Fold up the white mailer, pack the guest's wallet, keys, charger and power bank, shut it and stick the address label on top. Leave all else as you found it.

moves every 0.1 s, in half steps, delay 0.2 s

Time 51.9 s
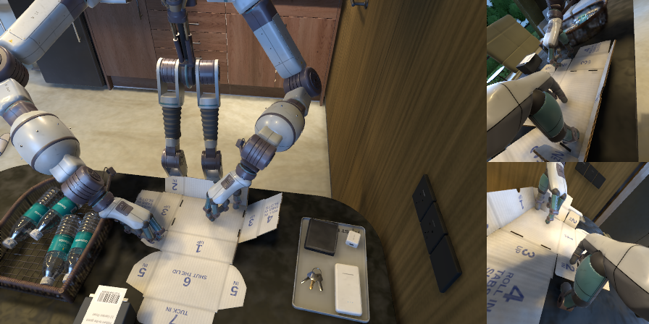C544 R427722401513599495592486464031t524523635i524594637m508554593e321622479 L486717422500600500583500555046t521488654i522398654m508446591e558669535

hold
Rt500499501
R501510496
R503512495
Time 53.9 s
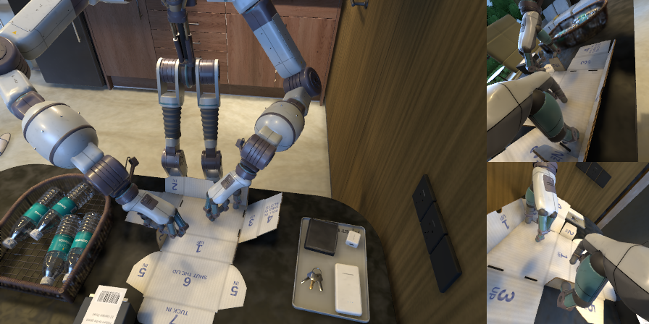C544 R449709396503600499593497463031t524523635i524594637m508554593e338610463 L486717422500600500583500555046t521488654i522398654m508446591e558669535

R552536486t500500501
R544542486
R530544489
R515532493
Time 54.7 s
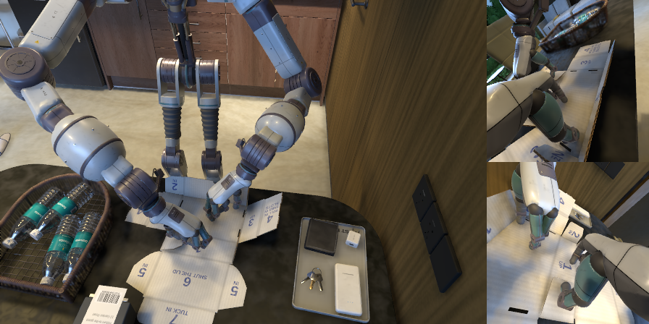C544 R458714394500600500593500463031t524523636i524594637m508554593e349612460 L486717422500600500583500555046t521488654i522398654m508446591e558669535

R440466561500524498500
R464474584499524496500t500501497i500498498
R477482596501528496500t500501499i500498499
R479486597502532498500t500500499i500499499
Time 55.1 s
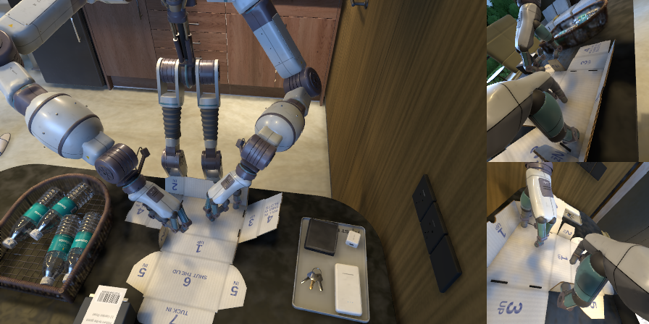C544 R446705406501600498586498449031t524523635i524593637m508554593e330603465 L486717422500600500583500555046t521488654i522399654m508446591e558669535

R483490590500536500500t500501500i500499499
R488498581500538500500t500507499i501494498m500500497
R492502576500540500500t500500499i500500499m500500501e475562551
R494502573502540500500t500500499i500499500m500500501e485556542
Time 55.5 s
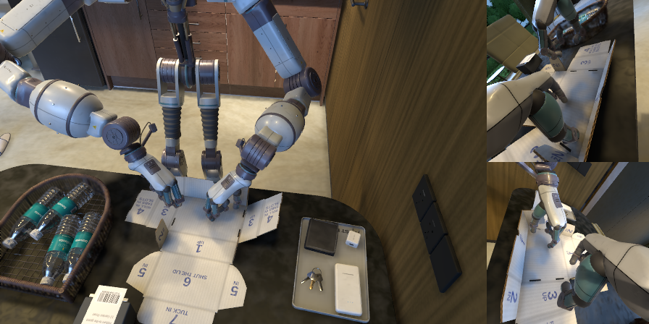C544 R442702426503600497570496429027t524525634i525591635m508554592e316616479 L486717422500600500583500555046t521488654i521398654m508446591e558669535

R494502573500540502500i500502500e492554539
R492506576500540502500e500556535
R495504577500540502500i500501500e505556532
R495510579500538502500e511560532
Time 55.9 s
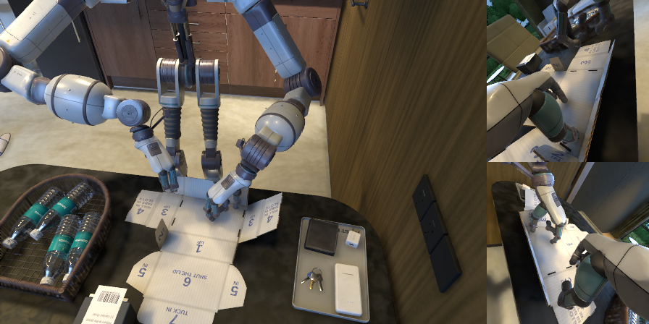C544 R440701442502600496546496411027t524525633i525591635m508554593e313628488 L486717422500600500583500555046t521488654i521398654m508446591e558669535

R496518581494538501500e519566537
R497530587488536501500e524576544
R500542592484534500500e530586553
R502552592482532500500e538588557
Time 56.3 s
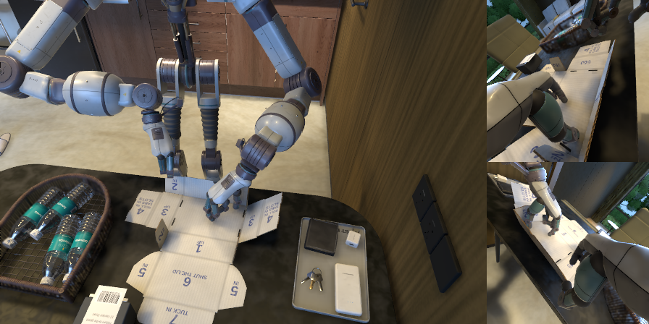C544 R438703460502600491520491402027t524525633i525591635m508554593e316641496 L486717422500600500583500555046t521488654i522398654m508446591e558669535

R503564569484524502500e534574552
R503574542490514502500e527552539
R502558516497506503500
R503528503
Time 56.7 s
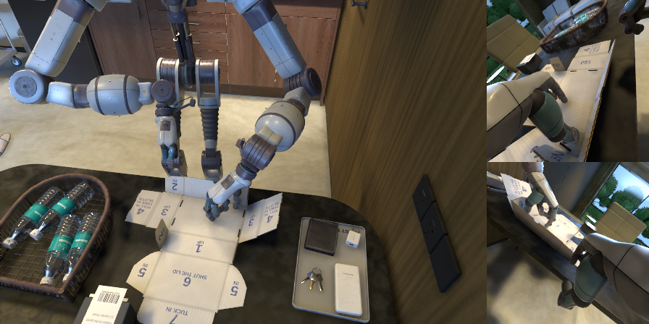C544 R438716475501598479501479402027t524525633i525591635m508554593e321656507 L486717422500600500583500555046t521488654i521398654m508446591e558669535

R502508498
hold
hold
R496504474
R492504446e491482486
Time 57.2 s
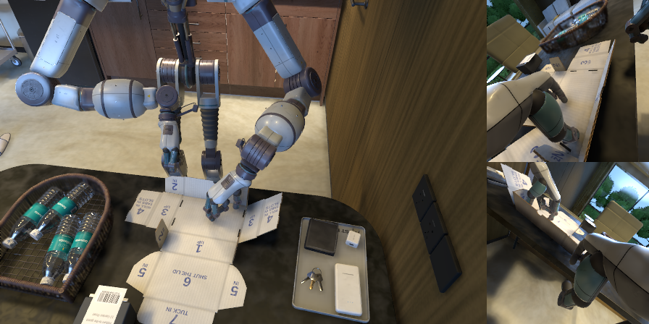C544 R438718475500598479501479402027t524525633i525591635m508554593e322657508 L486717422500600500583500555046t521488654i521398654m508446591e558669535

R488502431e489476478
R490502428502500500500e491476477
R495500431504500499500e496478474
R500494428506500499500e502478471
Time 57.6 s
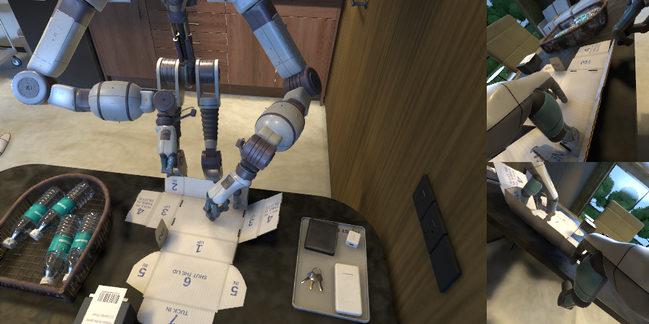C544 R436718465500598479501479402027t524525633i525591635m508554593e321653504 L486717422500600500583500555046t521488654i521398654m508446591e558669535

R511490430510500500500i500500501e512480464
R521490432515502501500e524484460
R536492441516502500500e537490457
R546494451518502500500e546496457
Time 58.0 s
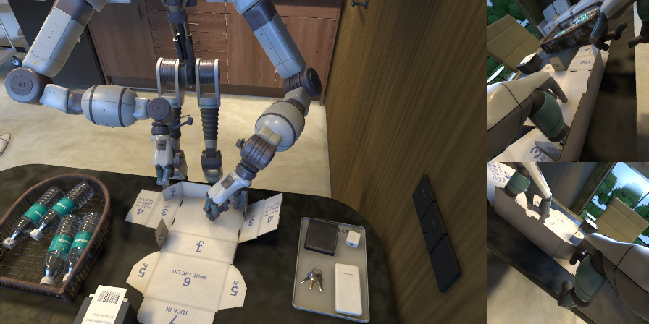C544 R438716449500599486501486401027t524525633i525591635m508554593e323649497 L486717422500600500583500555046t521488654i521398654m508446591e558669535

R555498469518498500500e550500460
R557500481518494500500i500501500e549500464
R547502489518486500500e532490470
R530502489519476502500
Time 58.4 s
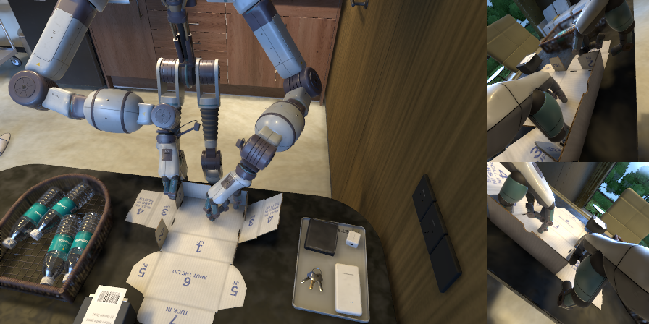C544 R448715443500600499502499400027t524525633i525591636m508554593e334648489 L486717422500600500583500555046t521488654i521398654m508446591e558669535

R516500488517468502500
R512502491517466502500i500500499
R512502489517466502500
R512500489515466503500e500464471
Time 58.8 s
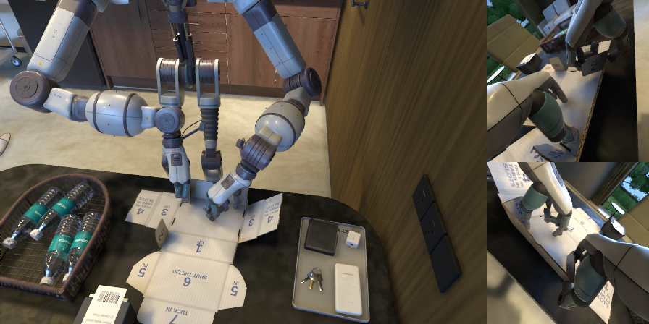C544 R452715443497600509519510402028t524525633i525592636m508554593e335643483 L486717422500600500583500555046t521488654i521398654m508446591e558669535

R512500489513464503500e502462471
R510502491511464504500e504466474
R509502496512464506500
R509502496512464506500
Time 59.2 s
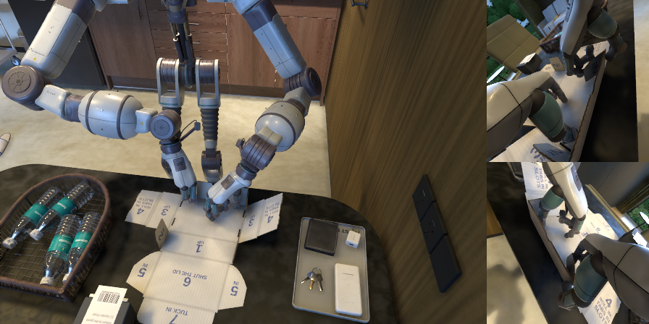C544 R455715442491598518543520412028t524525634i525592635m508554593e336636477 L486717422500600500583500555046t521488654i521398654m508446591e558669535

R512502497512464506500
R510502500510466506500
R504502499505488503500
R497504497497516497500t500501499i500499501
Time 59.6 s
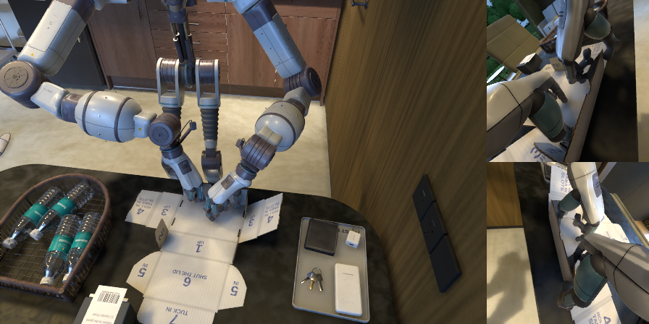C544 R456714442481596521563528428028t524525634i525592635m508554593e339631472 L486717422500600500583500555046t521488654i521398654m508446591e558669535

R493504497492532494500e484520518
R491504496492536494500
R491502496490536494500t499500500
R491504498488536494500
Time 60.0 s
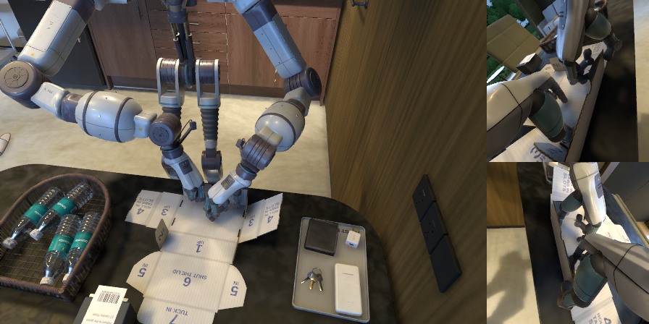C544 R455714442487597520552524418027t525526633i525591636m508554593e337634475 L486717422500600500583500555046t521488654i521398654m508446591e558669535

R490502500487534497500
R488504503487534497500
R489504505487534497500e497528523
R486504503487534497500i500500499e499526523
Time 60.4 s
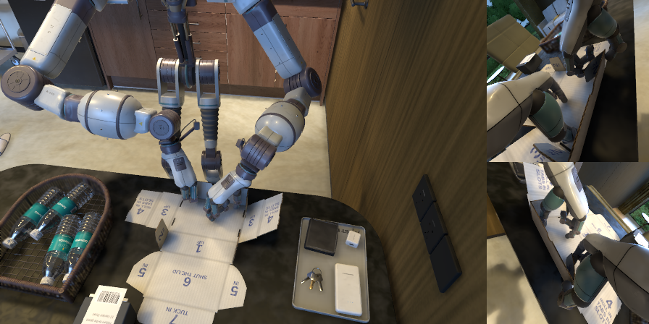C544 R454714442494599515533516407027t524525633i525591636m508554593e335641482 L486717422500600500583500555046t521488654i521398654m508446591e558669535

R468502505485530497500e484522530
R444504508483524498500t500499500e460514540
R421504512482514500500t500497503i499503503e435500548
R404502510482506500500e417486552
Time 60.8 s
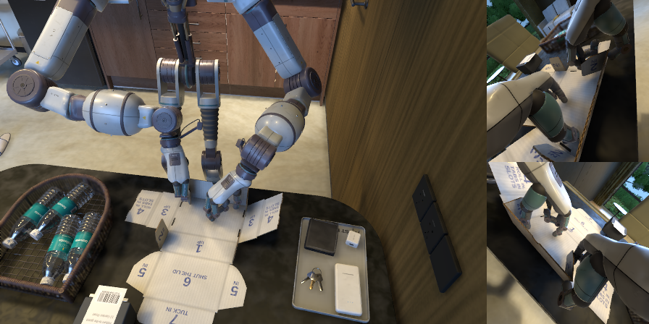C544 R448714443500600505510505401027t524525633i525591635m508554593e330645488 L486717422500600500583500555046t521488654i522398654m508446591e558669535

R395502507484502500500e407474558
R393504506485500499500e405468562
R410518502488498501500e425474558
R435540502492498502500e453490546
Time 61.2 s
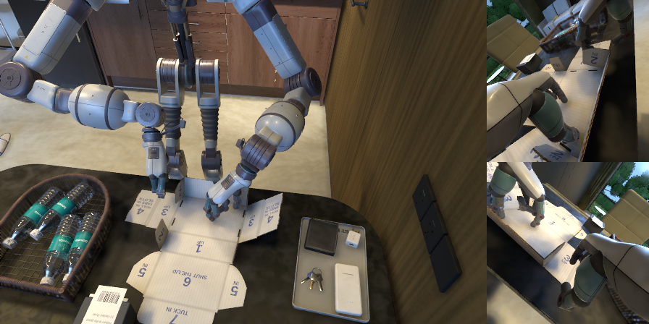C544 R428714445501600491505491401031t524523636i524594638m508554593e311640500 L486717422500600500583500555046t521488654i521398654m508446591e558669535

R465536500
R487518497
hold
hold
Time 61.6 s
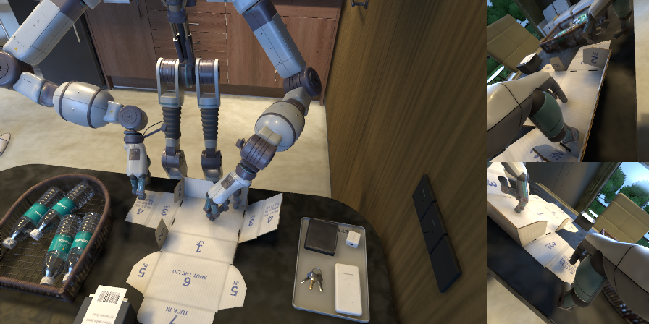C544 R416719446501599486506486401031t524523636i524594638m508554593e305639506 L486717422500600500583500555046t521488654i521398654m508446591e558669535

R502510498
R502518498
R501522496
R501520494
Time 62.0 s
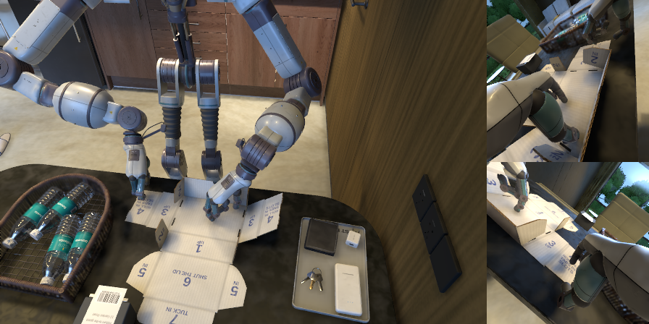C544 R416720446501599486506486401031t524523636i524594638m508554593e305640507 L486717422500600500583500555046t521488654i521398654m508446591e558669535

R499514486
R495512477t499499501
R493510471t499499501
R493508471
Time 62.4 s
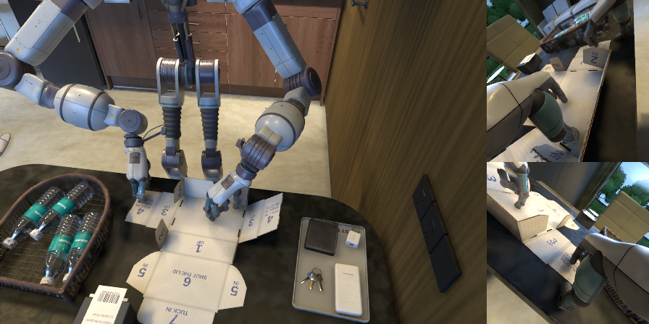C544 R416722445501599487506487401031t524523635i524594638m508554593e305640507 L486717422500600500583500555046t521488654i521398654m508446591e558669535

R497502478496498499500t500499501e499494494
R498494484492498500500
R502484489490496500500
R504474491489494498500
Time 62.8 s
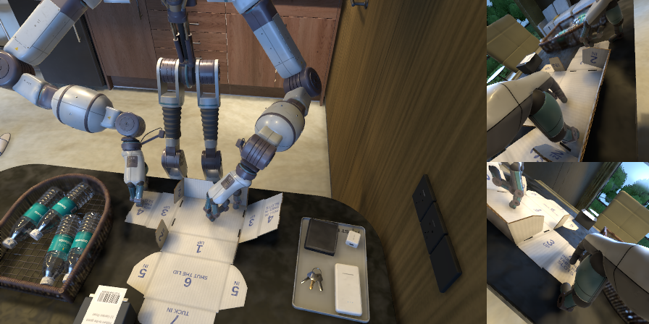C544 R415721441501599485507485401033t524521636i524594638m508554593e305639506 L486717422500600500583500556046t521488654i521398654m508446591e558669535

R506466492487492499500
R509462494485490499500t500502499
R515454495485488497500e486484503
R521448493485488497500t500503499e489482498
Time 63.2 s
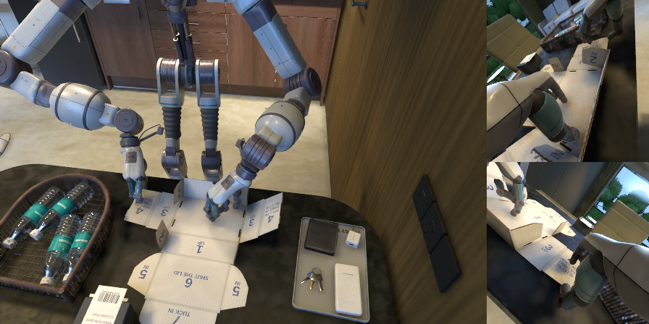C544 R416715440502597478512477403033t524521637i524594638m508554593e303637507 L486717422500600500583500556046t521488654i521398654m508446591e558669535

R531440491483488498500e494486493
R539434489485488497500t500503499e501490487
R554432486487486495500t500503498e509492477
R558440485487484497500e515494474
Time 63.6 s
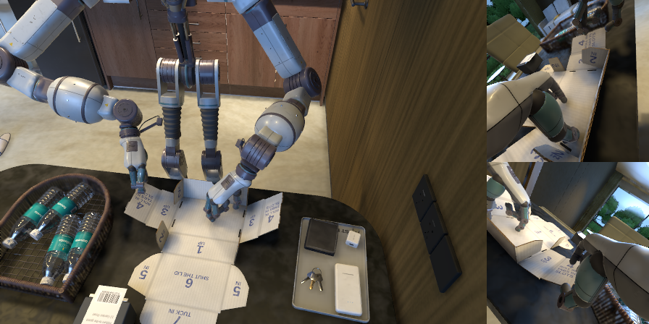C544 R421704439507594467519466408032t523522636i524594638m508554593e302634506 L486717422500600500583500556046t522488654i521398654m508446591e558669535

R521488495491488498500e498498500
R476540510496492499500e475502534
R451570519498494498500e465504553
R454576523498494498500e470508550
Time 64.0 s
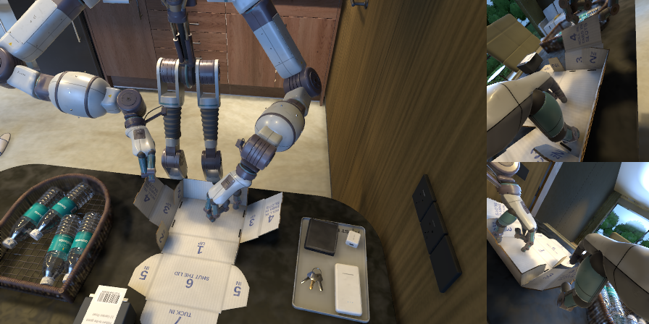C544 R427696439511591461527459413031t524523635i524594638m508554593e301634506 L486717422500600500583500556045t522487654i521397654m508446591e558669535

R475580526502492498500t500499501e486514538
R494582526504492499500t500498501e499522525
R502560508502492502500
R499538488502490502500
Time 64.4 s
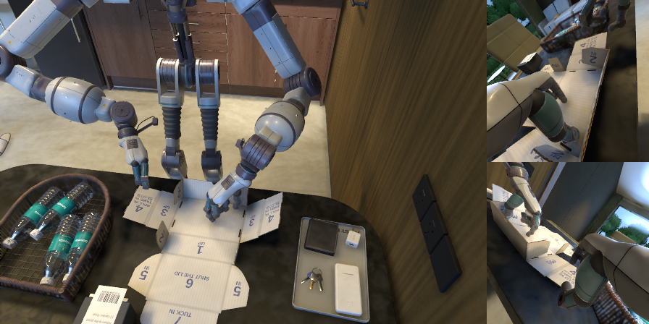C544 R420712444514591461531459414030t523524635i524594638m508554593e297637514 L486717422500600500583500556045t522487654i520398654m508446591e558669535

R496516464500490500500
R493504452500490500500
R494492456502492500500e497476478
R496476464502494500500e493472479
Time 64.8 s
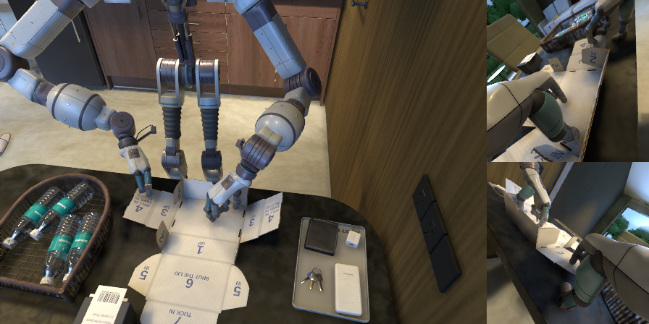C544 R420719441516591462537459417032t524522636i524594638m508554593e298636513 L486717422500600500583500556045t522487654i520398654m508446591e558669535

R504444481500494500500e486462483
R513418493502492500500e483450477
R534410488509490504500e497440451
R557418481516490509500e521440421
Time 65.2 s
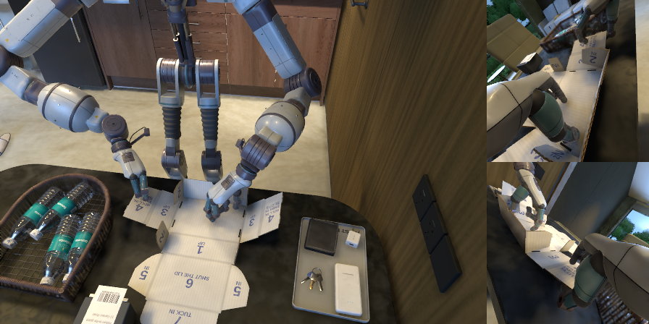C544 R420710436518591464541459418032t524522636i524594638m508554593e295628508 L486717422500600500583500556045t522488654i520398654m508446591e558669535

R579428476521490512500e548438397
R589442476523492513500e569440386
R599458474524496515500e588448384
R603474475524498515500e604460388
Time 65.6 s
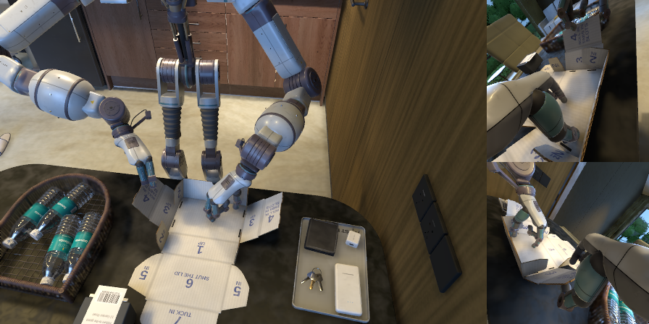C544 R432694433515596475549471418032t524522636i524594638m508554593e304616489 L486717422500600500583500556045t522488654i520398654m508446591e558669535

R603490475523500513500e607472404
R585502479519500510500e594482427
R521502491512500506500t501501500
R448500508
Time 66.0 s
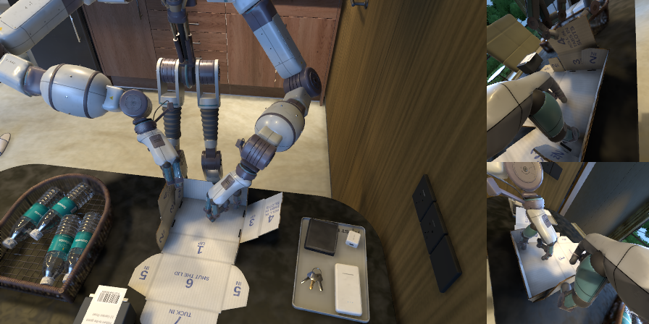C544 R452689430505599491552490415032t523522636i524594638m508554593e325609470 L486717422500600500583500556045t522488654i520398654m508446591e558669535

R409502514e423486548
R409506514500500500500e425480548
R437496494507494505500
R463482473512490508500
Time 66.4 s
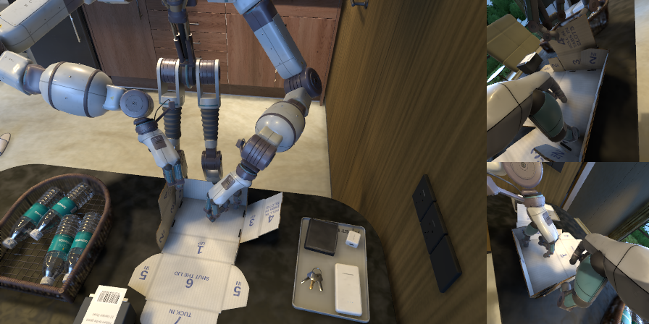C544 R442689432504600494552493415031t524523636i524594638m508554593e314606476 L486717422500600500583500556045t522488654i520398654m508446591e558669535

R486482473510492506500
R495494487
Rt499500500
hold
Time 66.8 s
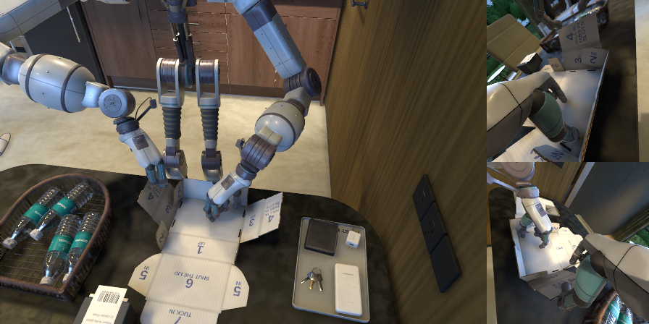C544 R434686429500600499557499418031t524523636i524594638m508554593e311598476 L486717422500600500583500556046t522488654i521397654m508446591e558669535

hold
hold
Rt501499501i500501502
Rt501493509i498509510
Rt501481516i498522515
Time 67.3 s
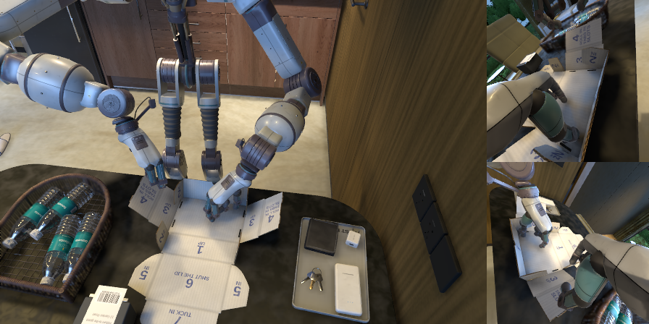C544 R434686429500600500557500418031t523523636i524594638m508554593e311598476 L486717422500600500583500556046t521488654i520397654m508446591e558669535

Rt500471515i498529512
Rt498473506i500522504
Rt498485500
Rt498492498i501503499
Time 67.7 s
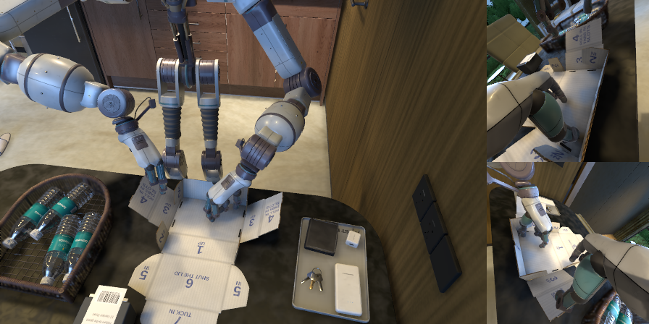C544 R434686429500600500557500418071t524498654i521623654m508554593e311598476 L486717422500600500583500556046t521488654i520397654m508446591e558669535

hold
hold
R505504476502488500500t499504501i499499500
R506504456502474502500t499510502i499495501
